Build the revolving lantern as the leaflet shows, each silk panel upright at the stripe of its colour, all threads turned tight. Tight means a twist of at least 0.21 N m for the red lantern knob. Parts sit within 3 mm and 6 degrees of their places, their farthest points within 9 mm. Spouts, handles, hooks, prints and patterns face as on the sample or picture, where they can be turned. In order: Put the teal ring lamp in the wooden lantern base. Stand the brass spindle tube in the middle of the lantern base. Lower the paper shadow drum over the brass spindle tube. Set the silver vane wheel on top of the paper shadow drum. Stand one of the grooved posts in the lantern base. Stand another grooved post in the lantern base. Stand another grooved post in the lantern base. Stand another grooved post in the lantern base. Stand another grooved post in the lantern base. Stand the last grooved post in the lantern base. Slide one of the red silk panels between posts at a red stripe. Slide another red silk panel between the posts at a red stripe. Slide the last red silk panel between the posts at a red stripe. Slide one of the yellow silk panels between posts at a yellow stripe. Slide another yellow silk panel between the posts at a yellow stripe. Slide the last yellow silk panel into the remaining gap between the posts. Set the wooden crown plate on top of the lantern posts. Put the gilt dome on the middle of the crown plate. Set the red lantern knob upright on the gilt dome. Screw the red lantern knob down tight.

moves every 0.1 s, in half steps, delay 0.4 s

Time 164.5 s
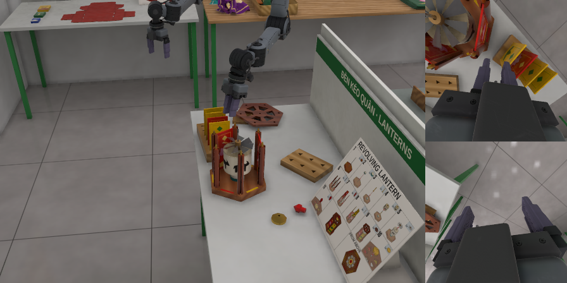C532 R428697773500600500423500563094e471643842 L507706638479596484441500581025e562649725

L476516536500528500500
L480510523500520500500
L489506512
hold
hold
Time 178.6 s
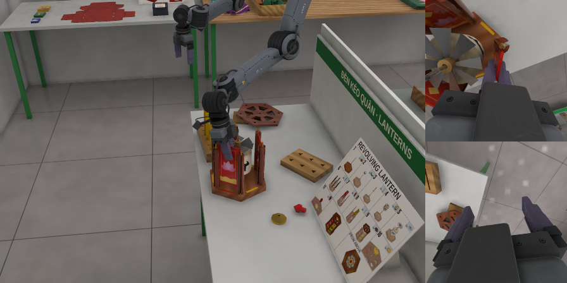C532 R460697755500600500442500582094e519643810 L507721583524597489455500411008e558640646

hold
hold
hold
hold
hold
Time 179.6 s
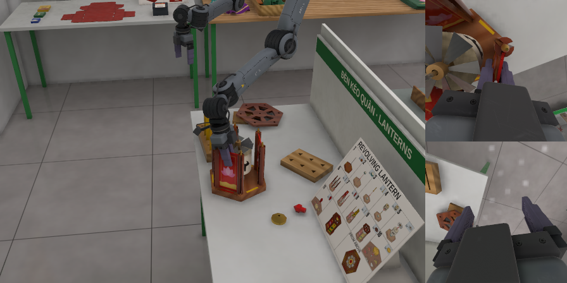C532 R460697755500600500442500582094e519643810 L507725583523597488455500411017e555639646

L496454517504520502500
L495476524504528502500
L493492525507534502500
L493500528507536502500
L493500528506536503500
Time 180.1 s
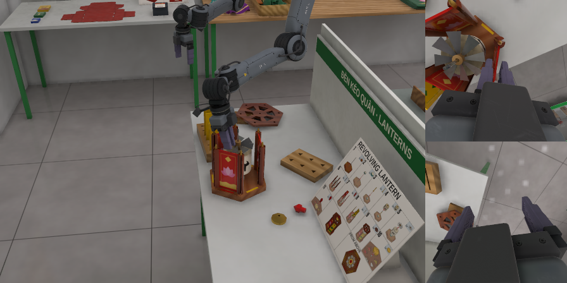C532 R460697755500600500442500582094e519643810 L507707584521597487450500414017e564641645

L493500528504536504500
L492500526504534504500
L493500528504536502500
L494500527504536502500
L494500527503536503500
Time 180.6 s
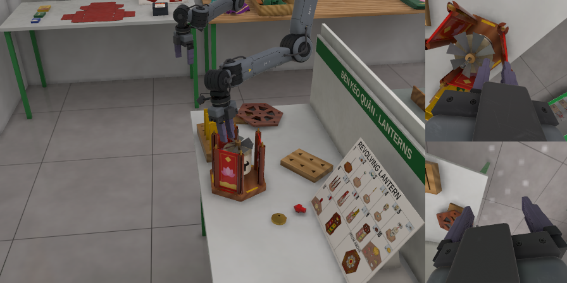C532 R460697755500600500442500582094e519643810 L505705592515598487425502434026e570644649

L493500528501536504500
L493498528501536504500
L493500528501536501500
L493500525501536501500
L492498526500534503500
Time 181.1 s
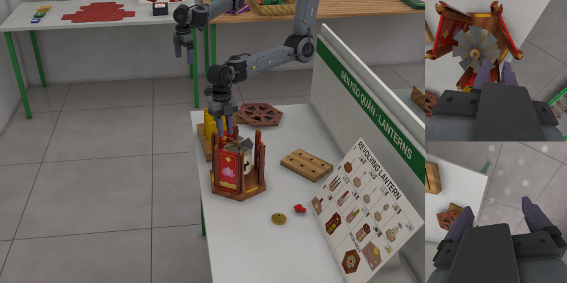C532 R460697755500600500442500582094e519643810 L503705599507599486407502464026e574647656

L493500528500534503500
L493500528500536503500
L493500528497536503500
L494500527497536503500
L494500527497536503500
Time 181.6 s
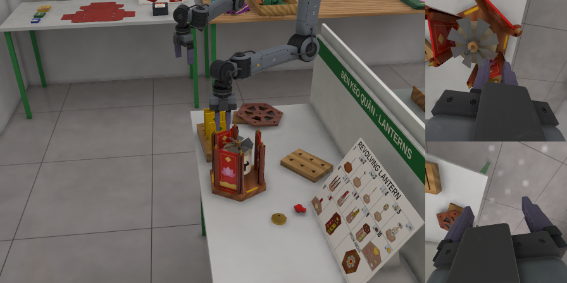C532 R460697755500600500442500582094e519643810 L501704607500599485400499498026e578648662

L493502528497536503500
L493504528496536501500
L493504528496536501500
L493504525496536501500e518500499
L493506528494534503500
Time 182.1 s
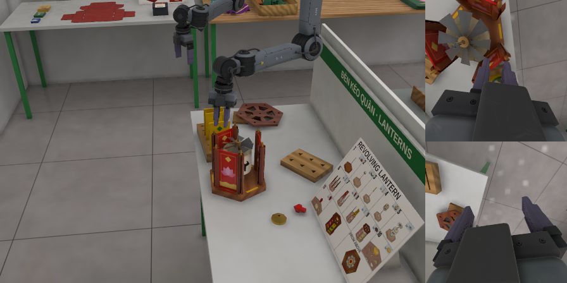C532 R460697755500600500442500582094e519643810 L499704615492598484406497533026e583649667

L493506525494534503500
L494506527496534501500
L495504521496526501500
L496502514497518503500
L498500507499510501500
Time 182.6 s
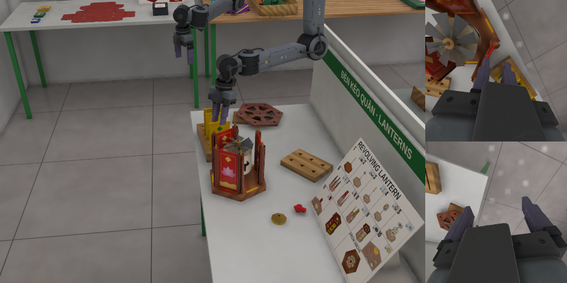C532 R460697755500600500442500582094e519643810 L498706622485597483422499563026e588649668

hold
hold
hold
B498500497
B493501487
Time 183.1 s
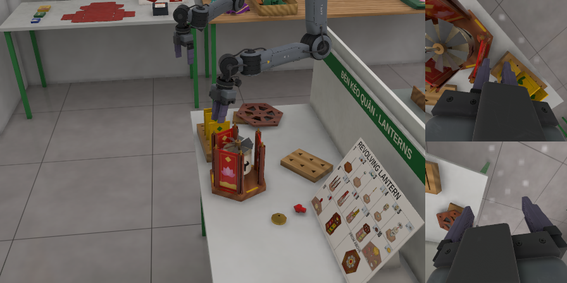C532 R460697755500600500442500582094e519643810 L497706627480597483435500576026e591649667

B485504472
B478507458
B472509447
B467510438
B464511431
B463512428
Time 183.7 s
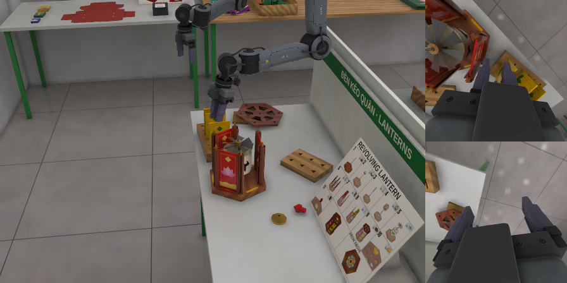C532 R463697760500600500446500584094e525643813 L495706630479597484438500579026e592649667

B463512429
B465511434
B469510440
B474508450
B480506462
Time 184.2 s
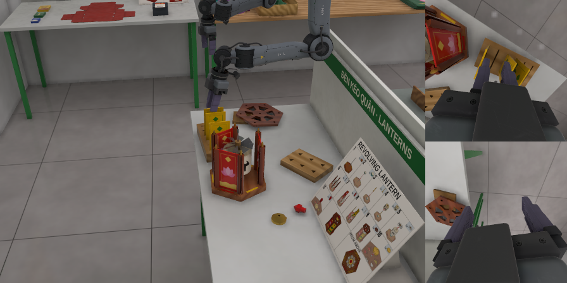C532 R492697787500600500467500595094e564643823 L491707653477597489459500591026e593649665

B487504475
L497500500 B495502489
hold
hold
hold
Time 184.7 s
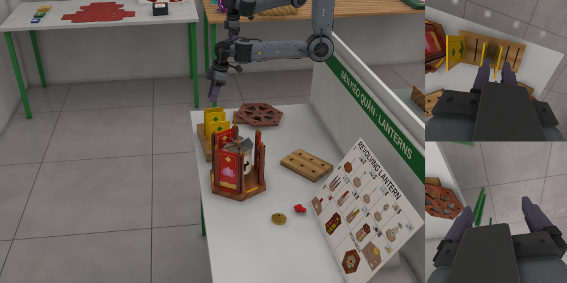C532 R521697803500600500488500599094e599643823 L492707672475597495479500598026e594649663

hold
hold
L500516500
L500530500
L500530500
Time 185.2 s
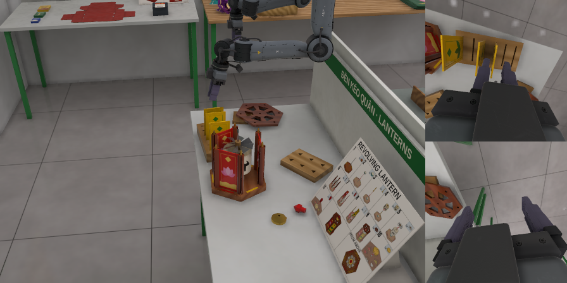C532 R523697804500600500490500599094e602643823 L491707674475597495481500598026e594649662

L499524501
L500514500
hold
hold
L500500500
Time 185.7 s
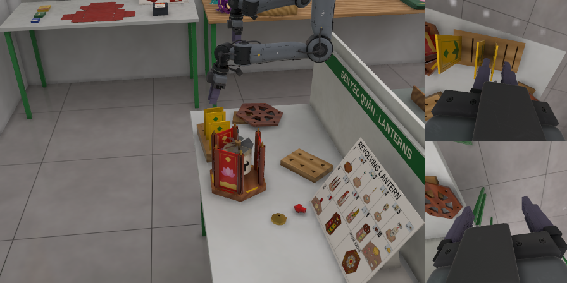C532 R523697804500600500490500600094e602643823 L491712674475597495481500598026e593648661

L500504500500500500495
L500526500
L500550500
L499562499
L500562500
L500548500
